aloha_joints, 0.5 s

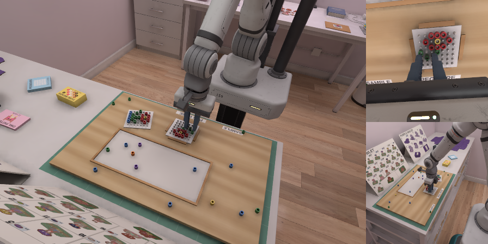R joints 8 19 126 0 35 -11, 466 -56 41, -1 0 -100, 7 -100 0, 18. Torso joints 410. Camera 944 99 528, -68 -26 -69, -43 90 8
[0.135, 0.335, 2.193, -0.007, 0.619, -0.194, 0.16, 0.410]

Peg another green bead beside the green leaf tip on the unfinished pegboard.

[0.035, 0.265, 2.260, -0.007, 0.624, -0.096, 0.16, 0.410]
